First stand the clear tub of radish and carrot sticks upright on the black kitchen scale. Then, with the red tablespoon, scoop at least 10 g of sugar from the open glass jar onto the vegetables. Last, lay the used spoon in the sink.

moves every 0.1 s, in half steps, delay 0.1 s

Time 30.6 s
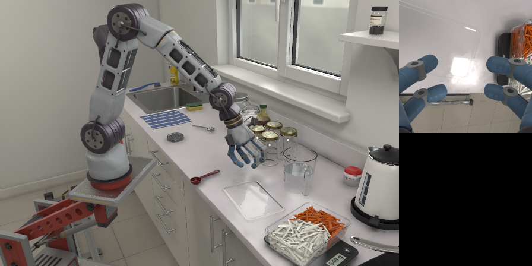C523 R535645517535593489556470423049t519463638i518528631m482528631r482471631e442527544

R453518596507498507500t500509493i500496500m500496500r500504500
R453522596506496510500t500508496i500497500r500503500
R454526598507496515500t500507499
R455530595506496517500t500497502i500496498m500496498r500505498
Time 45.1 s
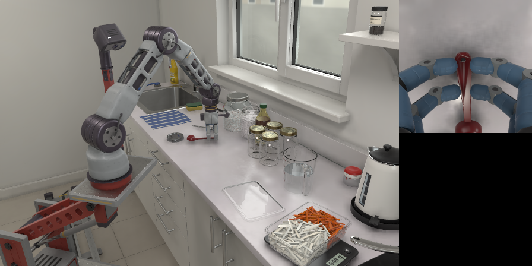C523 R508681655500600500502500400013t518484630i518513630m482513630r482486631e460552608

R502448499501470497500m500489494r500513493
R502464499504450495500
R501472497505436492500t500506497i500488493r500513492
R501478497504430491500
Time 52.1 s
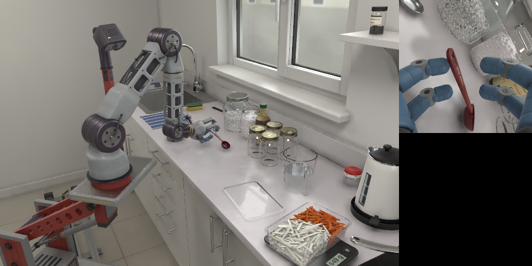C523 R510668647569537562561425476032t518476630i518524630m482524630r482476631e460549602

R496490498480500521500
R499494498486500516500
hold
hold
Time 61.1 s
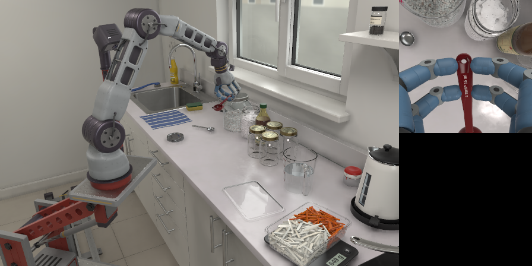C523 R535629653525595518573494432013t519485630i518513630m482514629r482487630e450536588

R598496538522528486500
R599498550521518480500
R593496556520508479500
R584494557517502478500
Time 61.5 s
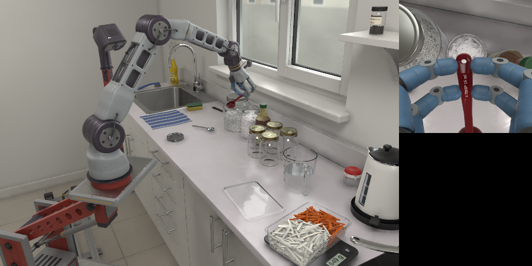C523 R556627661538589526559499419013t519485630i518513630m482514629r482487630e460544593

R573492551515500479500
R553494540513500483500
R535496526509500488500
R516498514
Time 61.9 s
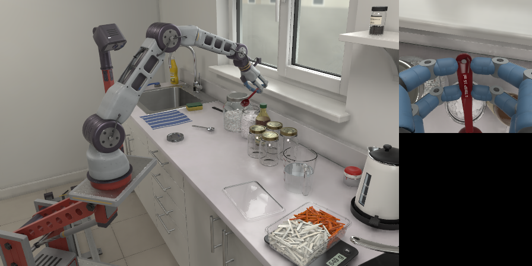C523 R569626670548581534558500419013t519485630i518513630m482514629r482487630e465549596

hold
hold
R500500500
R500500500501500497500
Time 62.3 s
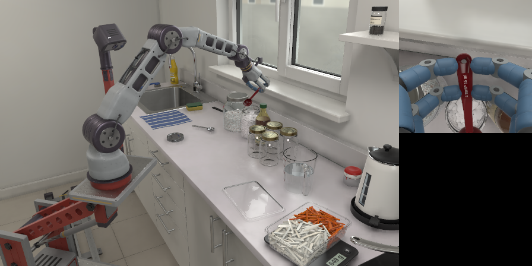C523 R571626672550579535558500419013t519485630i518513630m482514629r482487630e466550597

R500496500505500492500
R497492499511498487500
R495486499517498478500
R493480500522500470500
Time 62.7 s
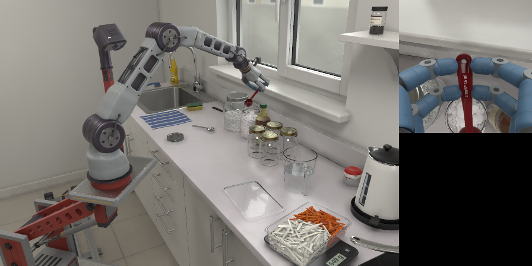C523 R571624672557571541559500419013t519485630i518513630m482514629r482487630e463546595

R491478501526500465500
R490480499526500463500
R491492496526500463500
R489508497525498464500
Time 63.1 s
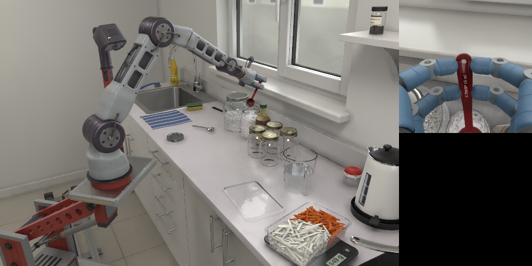C523 R570620672571549551558500419013t519485630i518513630m482514629r482487630e459543592

R487532494524498467500
R487550489522500470500i500485491r500513493
R489558490517500478500
R492552495512500485500
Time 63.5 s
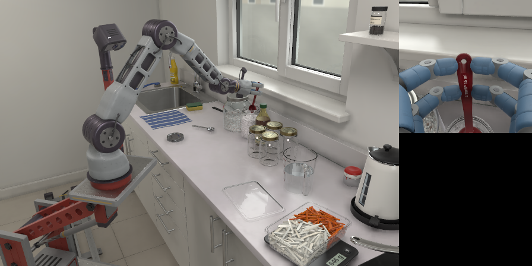C523 R567628671579522558559500419013t519485630i518513630m482514629r482487630e463547596

R496546498506500491500
R499542498
R500538500
R500534500
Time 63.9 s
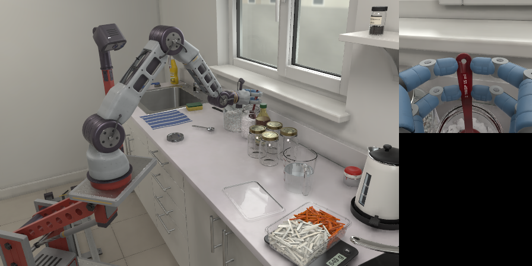C523 R566635670580517558559500419013t519485630i518513630m482514629r482487630e467551598

R501524502497500507500
R503510501491500512500
R501502502488500515500
R501504502487500517500
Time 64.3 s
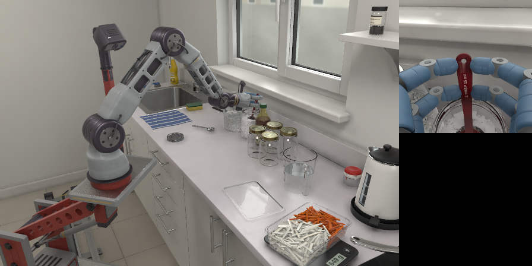C523 R567639671578525557559499419013t519485630i518513630m482514629r482487630e467552599

R501504502488500519500
R503502501488500519500
R503500501485500518500
R504500502485500518500
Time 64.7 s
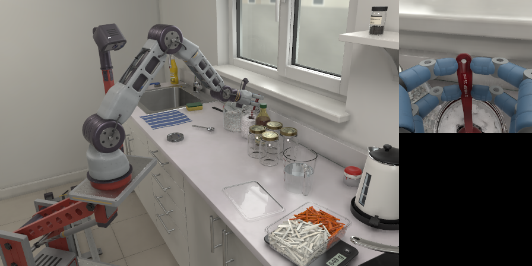C523 R567640671575538555559500419013t519485630i518513630m482514629r482487630e466550598

R503500505485500518500
R506500506486500520500
R509498506488500519500
R511496507487500517500
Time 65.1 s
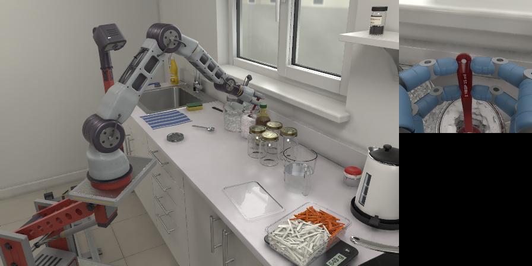C523 R568641672568554550559500419013t519485630i518513630m482514629r482487630e465549597

R515494509487500517500
R517492513487500517500
R518488515489500516500
R518480515489500513500
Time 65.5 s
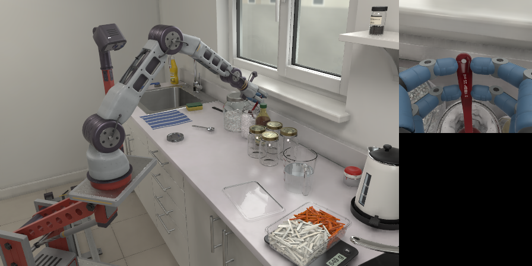C523 R571640674561565544559500419013t519485630i518513630m482514629r482487630e466551598

R517470513491500512500
R516462511493500511500
R511450507494500509500
R508444505494500509500
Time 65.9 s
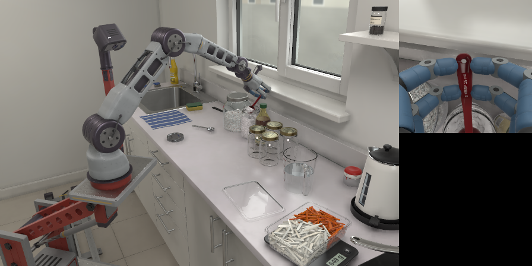C523 R574634676555573540559500419013t519485630i518513630m482514629r482487630e468553599

R505452504489500513500
R505468504486500520500
R505488504484500524500
R505500504482500525500
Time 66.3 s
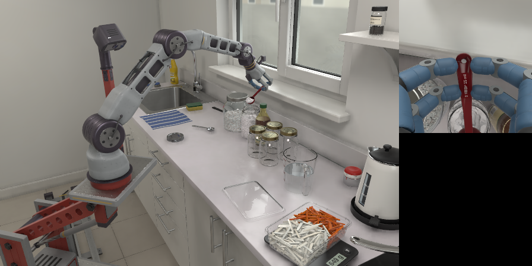C523 R575625677545583533559500419013t519485630i518513630m482514629r482487630e471558602

R505508504482500525500
R502508503482500525500
R504508502485500521500
R501508502488500515500
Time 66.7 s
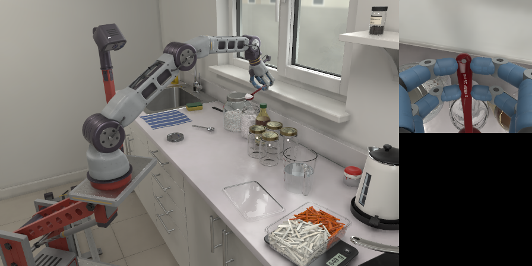C523 R576627677530593522559500419013t519485630i518513630m482514629r482487630e480574608

hold
R500500500498500504500
hold
R500502500
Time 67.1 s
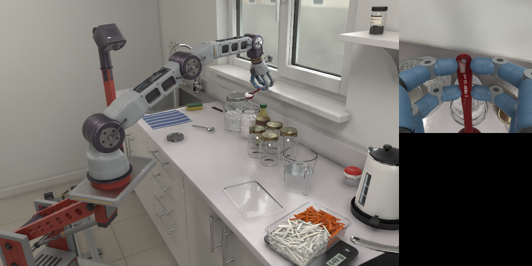C523 R576627677526595519559500419013t519485630i518513630m482514629r482487630e483579610

hold
hold
hold
hold
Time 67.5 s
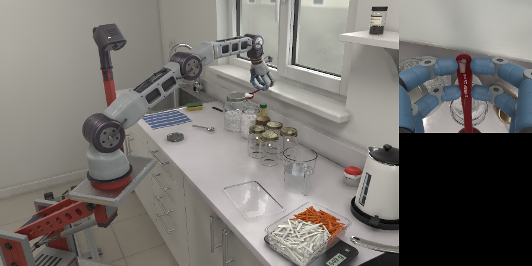C523 R575627677526595519559500419013t519485630i518513630m482514629r482487630e483580610

R487502489
R470502478498500501500
R450500465
R439508453498500504500
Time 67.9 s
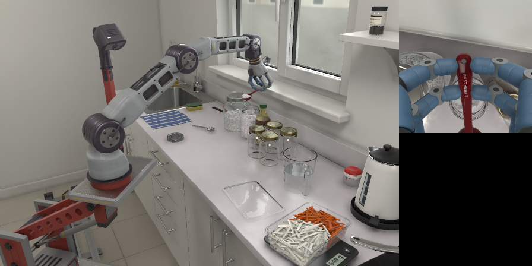C523 R571628674526595519559500419013t519485630i518513630m482514629r482487630e480572608

R426506437496502505500i500485490m500489494r500514492
R424508425496504505500
R428508413496506505500
R443508403497508507500
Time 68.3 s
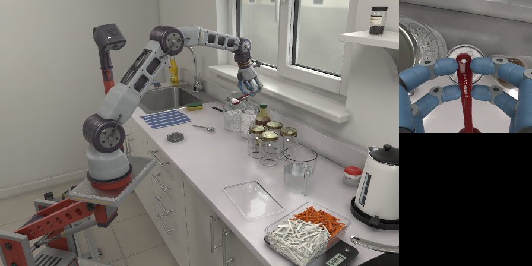C523 R554629658524596516557499418013t519485630i518513630m482514629r482487630e464547595

R462510396497510507500
R477508390498512504500
R495506388498516501500
R511506388498518501500
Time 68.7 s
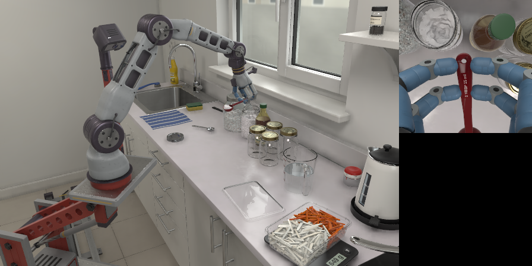C523 R549631638523596514551500414013t519485630i518513630m482514629r482487630e458540586

R521506389499520503500
R526506388498520501500
R526504388498520501500
R527504390498520501500
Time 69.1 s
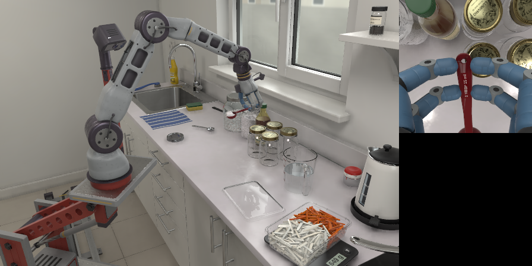C523 R554632612524597510536500407013t519485630i518513630m482514629r482487630e457535574

R528506389500522500500
R527504390499522498500
R527506390498520501500
R527506390498520501500
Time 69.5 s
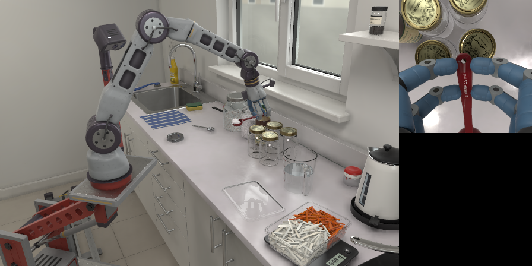C523 R559633588525597506522500402013t519485630i518513630m482514629r482487630e459535566

R528506389500522500500
R527504390499522498500
R527508390497520499500
R524508389497520499500
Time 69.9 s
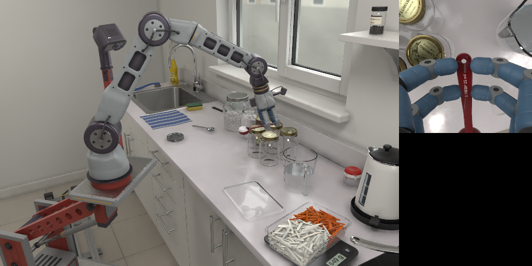C523 R565635565526597502507500400013t519485630i518513630m482514629r482487630e462536558

R524508389500520500500
R522510390499520498500
R524512389499520498500
R521510389499518498500
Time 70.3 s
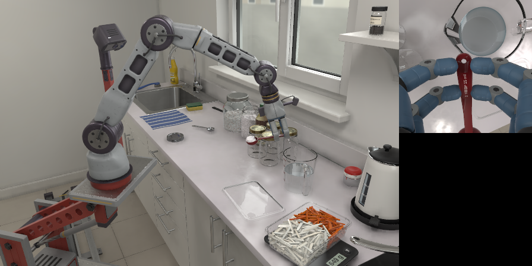C523 R570637541527596498492500400013t519485630i518513630m482514629r482487630e467539549

R521512389499518498500
R519512390499518498500
R518514388499518498500
R518514388499518498500
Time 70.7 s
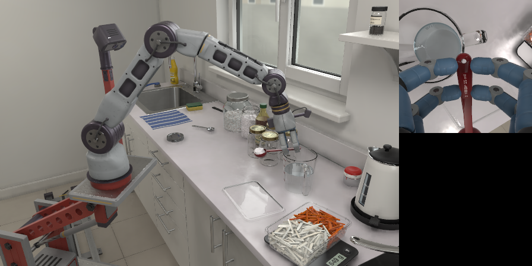C523 R574639520527596495481500402013t519485630i518513630m482514629r482487630e470543542

R519514390498518497500
R519514390498516497500
R518514388498516497500
R518516388499516498500
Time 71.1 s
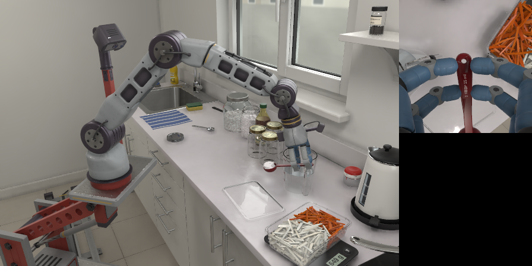C523 R578642497528596491469500405013t519485630i518513630m482514629r482487630e475549532

R518514388499516498500
R517514389499514498500
R518514391498514497500
R519516390498514497500
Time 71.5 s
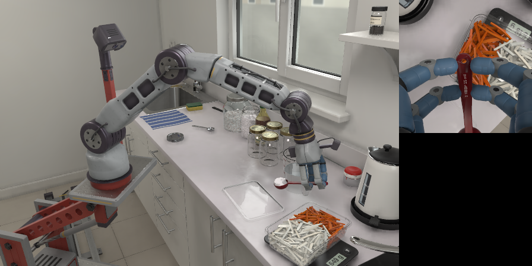C523 R582645473528595488459500409013t519485630i518513630m482514629r482487630e481559520

R518514388498514497500
R517512394496512493500
R510498421489508481500
R504482453481506469500
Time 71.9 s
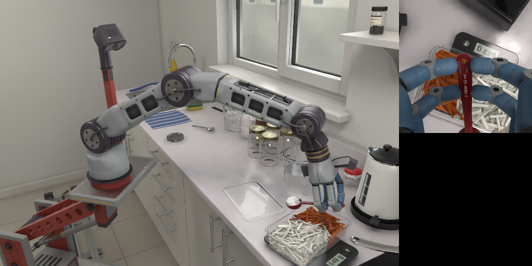C523 R586648449533593482450501413013t519485630i518513630m482514629r482487630e485573508

R497466480476504461500
R496466498475502459500
R494462506475500459500
R494464509475500459500
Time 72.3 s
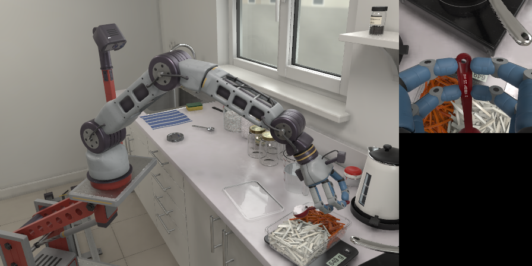C523 R586641446554578468448500414013t519485630i518513629m482514629r482487630e478561511

R492470510476500461500
R491476512478498464500
R492484514480498468500
R492486517480498468500m500489495
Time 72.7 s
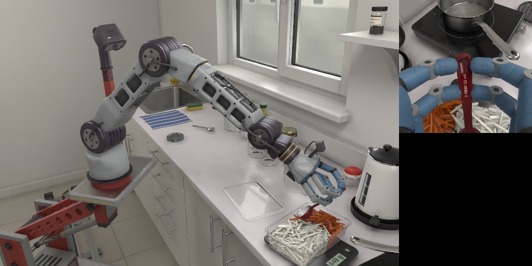C523 R585634448574552457449500414013t519485630i518513629m482514629r482487630e470551516

R492486517480500468500
R490486518480500468500
R492488517482498467500
R492488517480498468500
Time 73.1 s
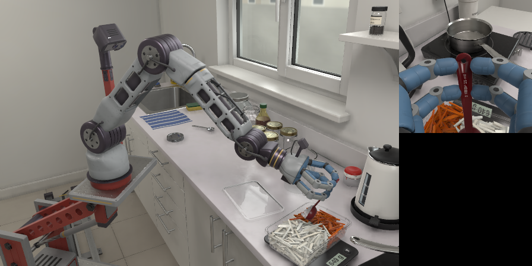C523 R583631451582530452450500414013t519485630i518513629m482514629r482487630e470550517

R492488517480498468500
R490488518481498465500
R487496517481498465500
R484502519482498467500
